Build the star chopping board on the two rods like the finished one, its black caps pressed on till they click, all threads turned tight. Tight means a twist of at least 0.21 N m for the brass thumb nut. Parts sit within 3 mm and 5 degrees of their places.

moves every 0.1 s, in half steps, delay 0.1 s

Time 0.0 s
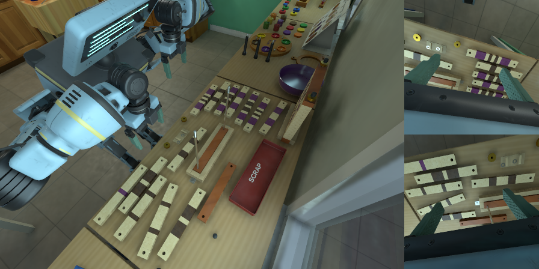C554 R458622343500600499545501589110e406583287 L475616422500600500545500589110e501583492

hold
R500496500e504506498 L500496500
R500488500e512514496 L500488500e508502493
R500476500e517512498 L500476500e509498488
R500464500e518504499 L500466500e508488489
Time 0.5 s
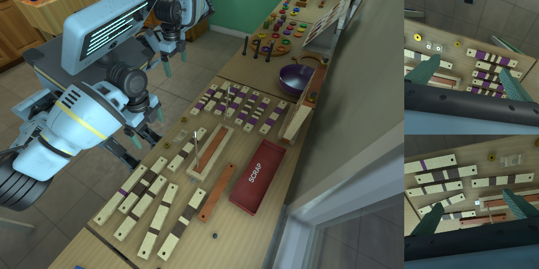C554 R458619343500600499545500589110e408585286 L475613422500600500545500589110e502582490

R499456498499500498500e517496502 L498456501499500498500e506478490
R498450501e514484504 L498448501e501470490
R498456501e510480506 L500454500e501470493
R500460500e507478505 L500460500e500470496
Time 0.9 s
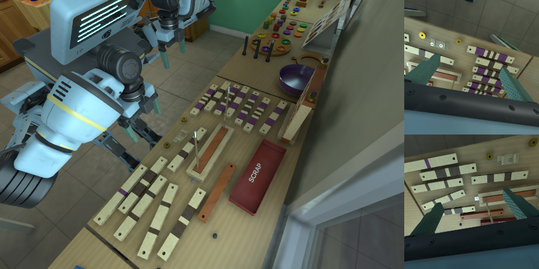C554 R458608343501600499545500589110e411582287 L474603422501600499545500589110e502577488

R502458499e505474504 L500460500e499466498
R500458500e503470505 L500458500e497464499
R498458501e501468506 L498458501e496462500
R498456501497500499500e501468506 L498458501e496462500
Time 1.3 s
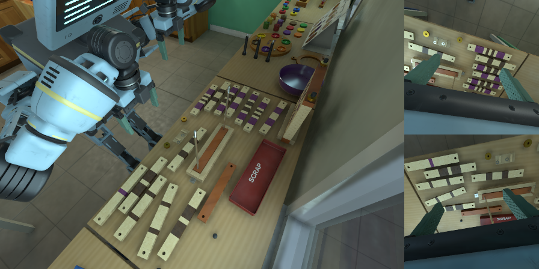C554 R458599343501600499545500589110e412575288 L474594422501600499545500589110e502569488

R500452500e499464507 L500452500499500498500e493458499
R500458500e497466506 L500458500e492460502
R497460499e494468506 L498460501e492462502
R500458500e492464507 L498458501e490460503
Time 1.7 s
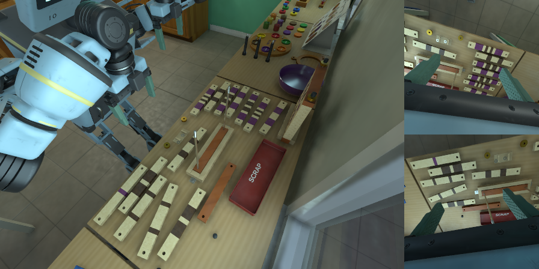C554 R458589343502600498545501589110e411568290 L474584423502600499545500589110e500560488

R500460500e491464509 L500460500e488462504
R498458501500500500500e491466512 L500458500e488462502
R500458500e489464513 L500458500e484460504
R502464499e487466514 L502462499e482464505
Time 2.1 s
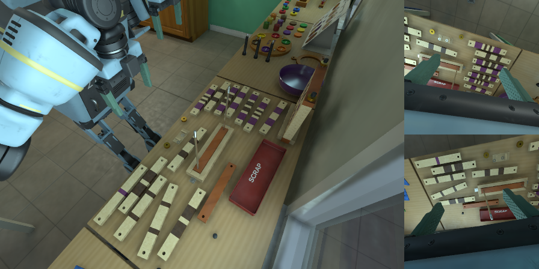C554 R457579343502600498545501589110e409559292 L474574423502600499545500589110e497551489

R502476499501500502500e485474515 L502474499501500502500e482472505
R502488499e484480513 L504486498e486484503
R505502497501500502500 L505498497501500502500e495500498
R504508498 L504504498
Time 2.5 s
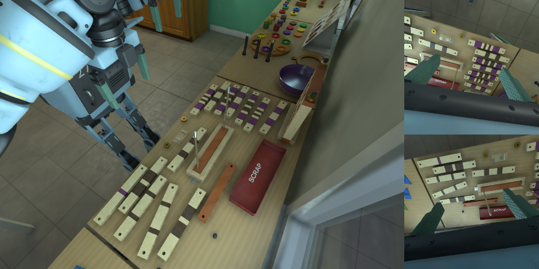C554 R458576343501600499545501589110e406555295 L474571422501600500545500589110e494547490

R502502499501500502500
hold
L498496501500500500500
L498498501
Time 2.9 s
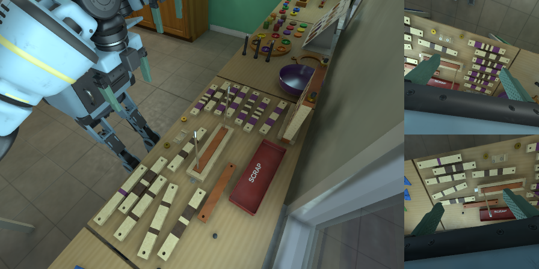C554 R458577343500600499545501589110e407556295 L475571422500600500545500589110e495548490

hold
R499498503502500499500
R497500511506500499500
R495502516510502501500
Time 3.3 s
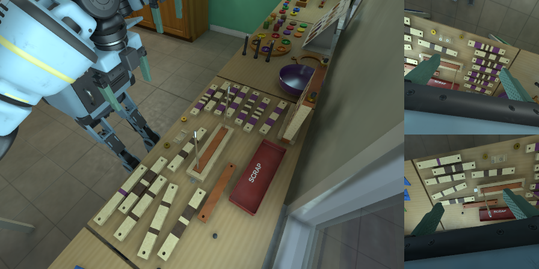C554 R458577344500600501545499589110e407556295 L475571422500600500545500589110e495548490

R496502522513502502500e496498497
R496502530517502502500e493494495
R493500533522504504500e492498493
R490500540525506505500e492502493
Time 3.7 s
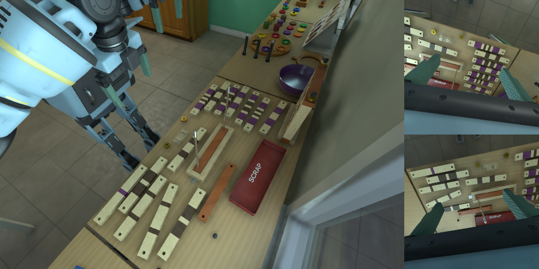C554 R457578350498599514547488587110e406556294 L475571422500600500545500589110e495548489

R488496545528506505500e490502494
R488494550532508508500e490504494
R487490555537510510500e489504492
R486484558541512512500e488504491
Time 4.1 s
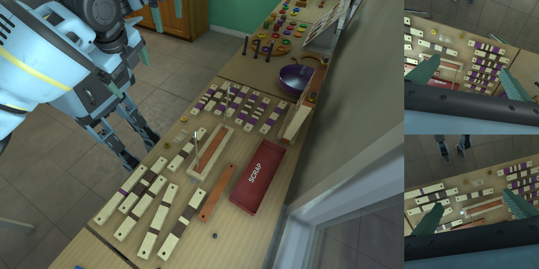C554 R454577361494592538554471579110e404557292 L475571422500600500545500589110e495548490

R486474558543514516500e488504491
R487466560544518519500e486504492
R489458560548522522500e485504490
R492448557550524525500e483504489
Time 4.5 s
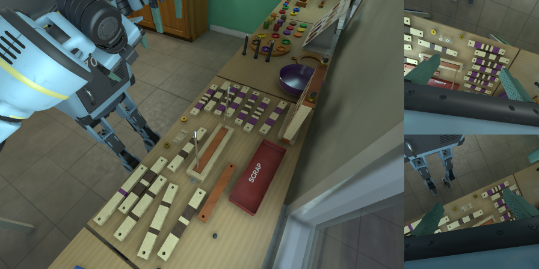C554 R451570374490573567568456558110e401557290 L475571422500600500545500589110e495548490

R496440552552526529500e484508488
R504430546554528532500e483506489
R514428534555532538500e483508489
R524420523555534543500e480506488
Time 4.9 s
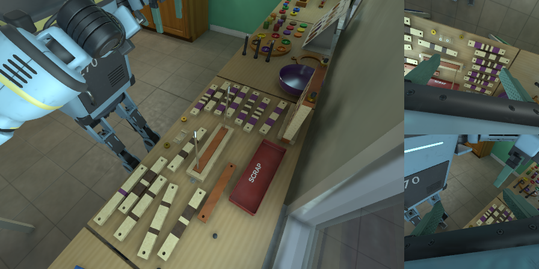C554 R452555384493538592589460523110e397559288 L475571422500600500545500589110e495548489

R535422510555536547500e481508490
R547422495557538551500e479508491
R559428479556538554500e479504491
R570438466556540556500e481504490
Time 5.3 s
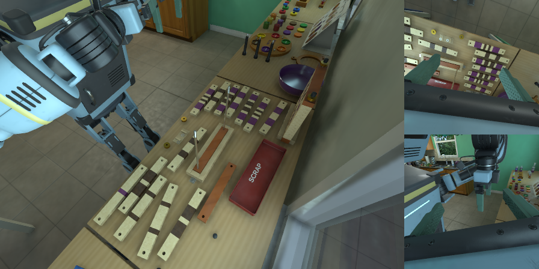C554 R462538383514498599599496486110e392560286 L474571422500600500545500589110e495548490

R579446457551540556500e484500491
R582456449549540557500e485496494
R580468443547542557500e484490495
R578482437543542554500e486488496
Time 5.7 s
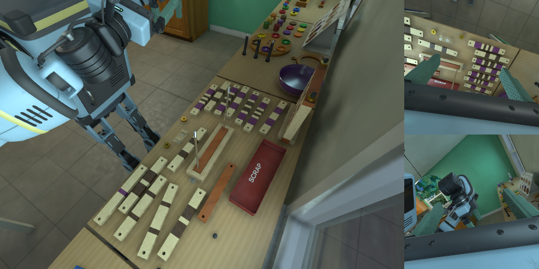C554 R480529373549477584581546465110e389558284 L475571422500600500545500589110e495548490

R575498432539542556500e490486499
R569512431537540555500
R559524429537540555500e488482499
R549542428534542559500e490484499
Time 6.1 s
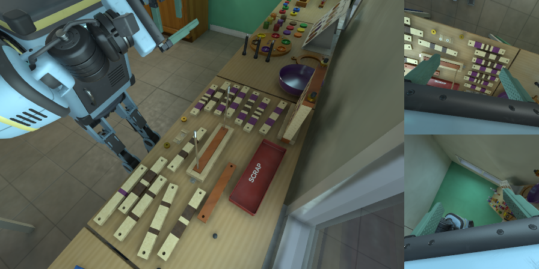C554 R495531357580485557541584465110e387555284 L475571422500600500545500589110e495548489

R535556431531540558500
R523568433530538559500
R508572434527538558500
R494578442525536559500
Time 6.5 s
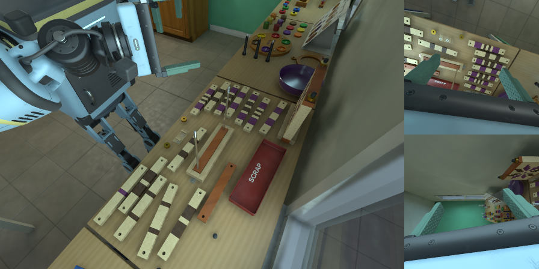C554 R500545342594515530491598481110e384551284 L475571422500600500545500589110e495548489

R480582450524534557500
R466582455522532557500
R456580460517530557500
R446574468514530556500
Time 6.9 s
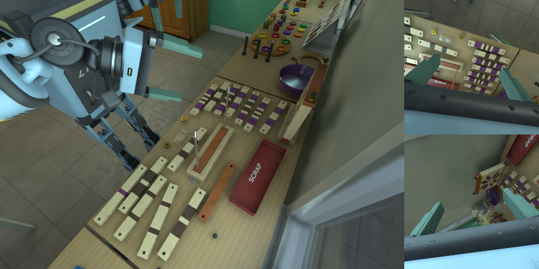C554 R493563332585551513448586504110e381548284 L475571422500600500545500589110e495548489

R437570473513528554500
R431562478512524551500
R427554483511522549500
R425544488507520546500
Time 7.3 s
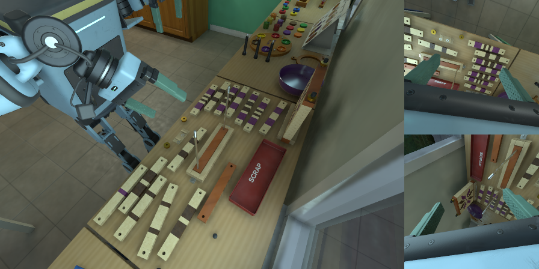C554 R478577327561579504423559524110e379546284 L475571422500600500545500589110e495548489

R425538491506518545500
R425530493505516543500
R429524495503514539500e495488503
R434516495503512535500e493486504
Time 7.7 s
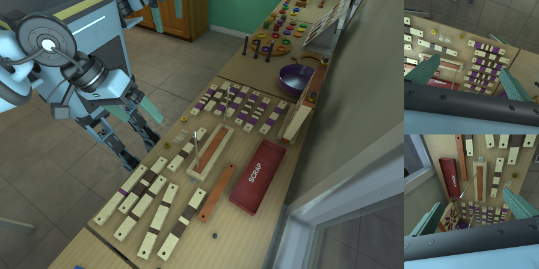C554 R462584325533594501412531537110e378544284 L475571422500600500545500589110e495548489

R439510497502510533500
R444510498502508529500
R452506499500506525500
R458502498501506522500
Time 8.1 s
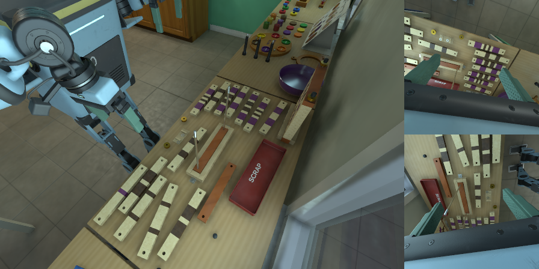C554 R449586324512599500410511543110e376543284 L475571422500600500545500589110e495548490

R465500498501504518500
R472500499500502513500
R479500500499502510500
R487500500499502507500
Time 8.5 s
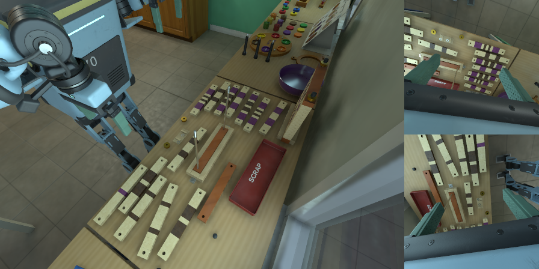C554 R443586324501600500411501545110e376543284 L475571422500600500545500589110e495548490

hold
hold
L503502501500502500500
L517510511502516499500e496498518
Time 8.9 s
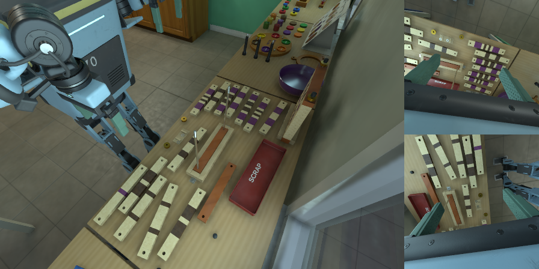C554 R442586324500600500411500546110e376542284 L475571422500600500546500589110e495548490

L537518521504532498500e490492535
R500498500 L557528533506550494500e486494549
L572534541507564492500e481496558
Re498494501 L578540544507570492500e478498560
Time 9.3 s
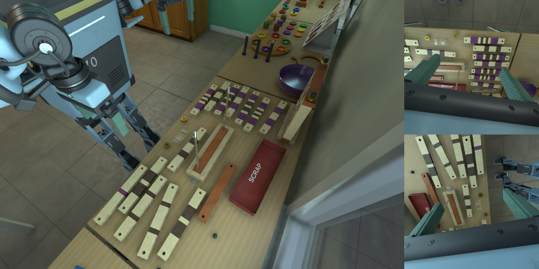C554 R442586324500600500411500546110e376543284 L486577429504600504574494567110e492547500

L580538543504570491500e479508554
L583538544503572489500e483524552
L582540542503572489500e486534549
L581540540502572487500
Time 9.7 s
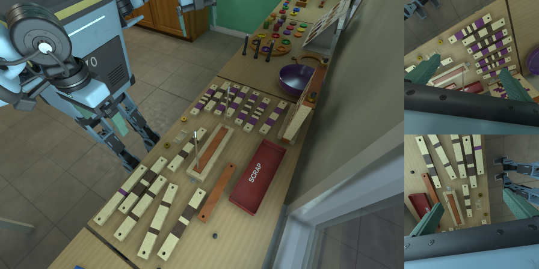C554 R442586324500600500411500546110e376542284 L504586439513599502597487520110e488552511

L578536539500572487500
L576538539498570488500
L572536536498564488500
L555526527498548492500
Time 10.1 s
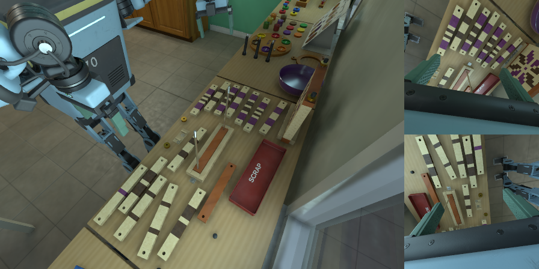C554 R442585324500600500411500546110e376542284 L521594447521597493592478469110e483560521

L534516516499532494500
L516506505500516496500
L504502500
hold
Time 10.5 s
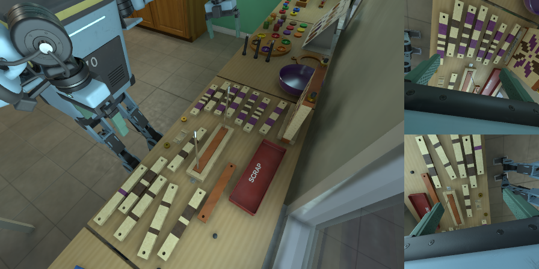C554 R442586324500600500411500546110e376542284 L526596449522597489586475456110e482561523

hold
hold
B506505497
B516513491
B525521485
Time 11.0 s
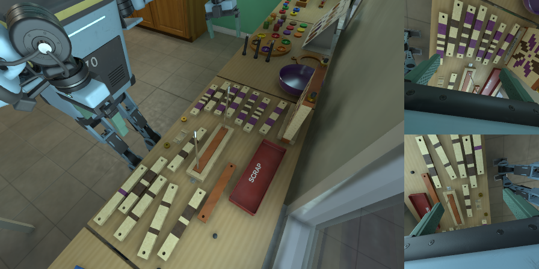C554 R443585324501600500412501547110e378542285 L528595448523597489586475455110e487561523

B529525483
R508502502 B528524484
B523519487
B513511492
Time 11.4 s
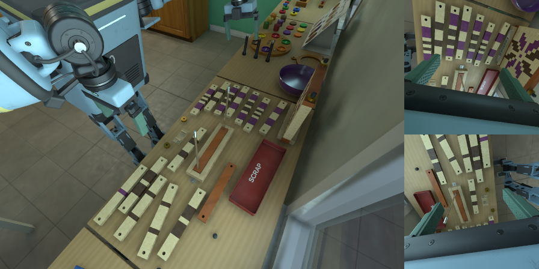C554 R456586325500600500414500551110e387542289 L547597445521597488584476451110e507561521

hold
hold
hold
hold
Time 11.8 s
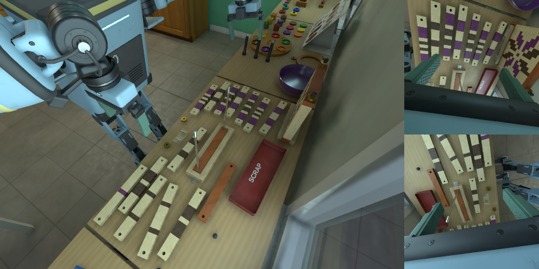C554 R455585324500600500414500551110e387542289 L547596444522597488583475451110e508561521

hold
L503502501
hold
hold
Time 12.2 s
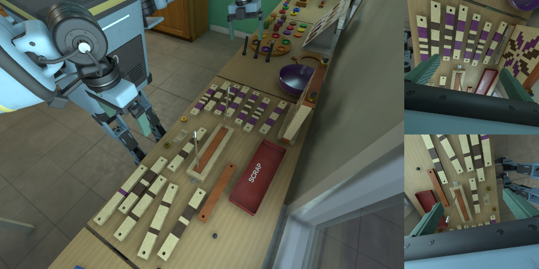C554 R456586324500600500414500551110e387542289 L548596444521597488583475451110e508561521

hold
hold
R498524492498500501460 L492524502503500501460
R491550484496500502460 L481552503506500503460
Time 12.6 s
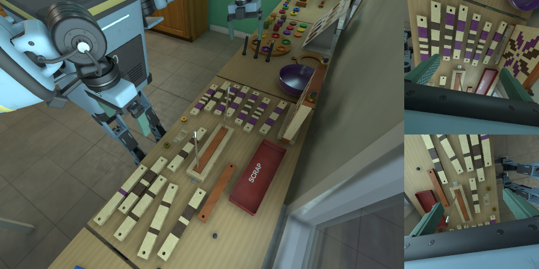C554 R456587324500600499414500551103e387543289 L547598445521597488583476450102e508562521

R487578473495500503460 L472578504511500503460
R485592467493500504460 L468592504514500504460
R484604466493500504470e484538488 L463604507515498506472
R484602466493500504500e489532492 L463602507512498505500
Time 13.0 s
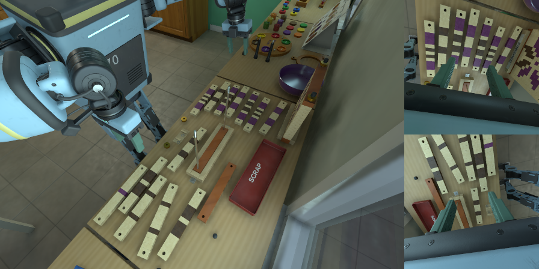C554 R453607317497600495414500551046e384551286 L540618446518598498584484449045e509567521

R484602466493500504500 L463604507514500504500
R484600466493500504500 L463602504514500504500
R484602466493500504500 L462602505515498506500e513526477
R485602465493502504500 L463602507515498506500e513526474
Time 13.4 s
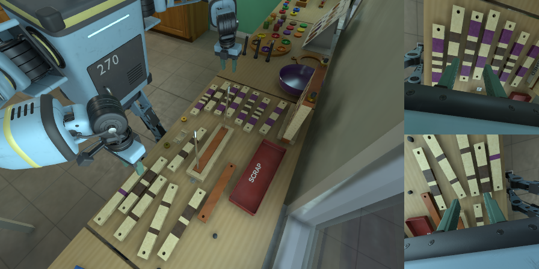C554 R449629310494599490414500551044e382560284 L531641447514599508585492448045e511573518

R484602466493502504500 L464600506512498505500e513532473
R484602466491500505500 L466594505511498503500
R484596466493500504500 L475570504508498502500
R485592467493500504500 L483546502506498503500
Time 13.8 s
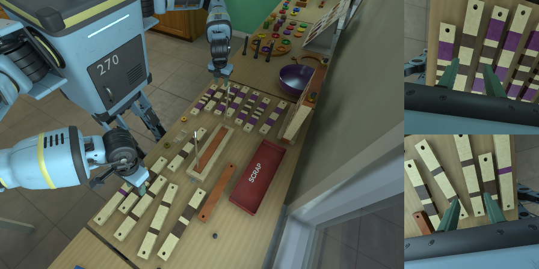C554 R446652302490598485414499552044e383569284 L524660448511598517586499449045e513581512

R489570476e512522501 L492520502
R492546486496500502500
R498518492
R499504498 L500498500
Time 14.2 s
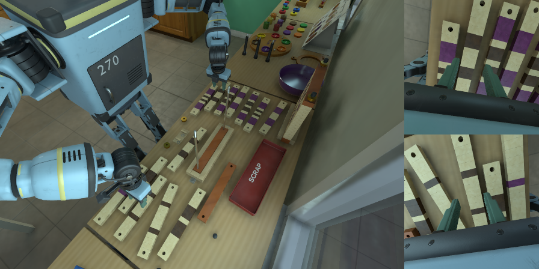C554 R444663298489598482414500551044e386572284 L523663448510598518586500449045e514582511

hold
hold
R501518502500498500500
R499536503
R499552503
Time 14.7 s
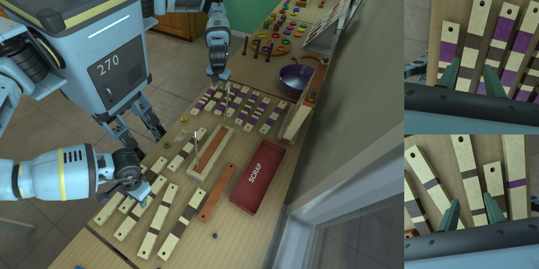C554 R444665299489598482414500551044e387574284 L523663448510598518586500449045e514582511

R499554503498500501500
R499546503
R501532502
R500524500
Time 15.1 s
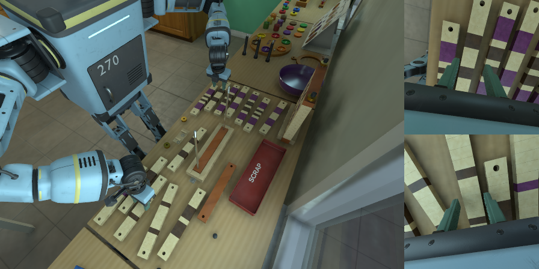C554 R444676299489598482414499551044e390579285 L523663448510598518586500449045e514582511

R499520498
R500512500
hold
hold
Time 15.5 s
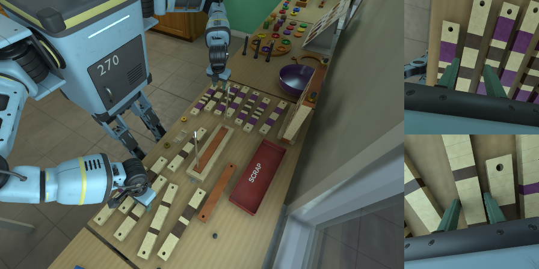C554 R444679299489598482414500551044e391581286 L523663448510598518586500449045e514582511

hold
R500500500500500500460
R500500500500500500460
R500500500500500500464
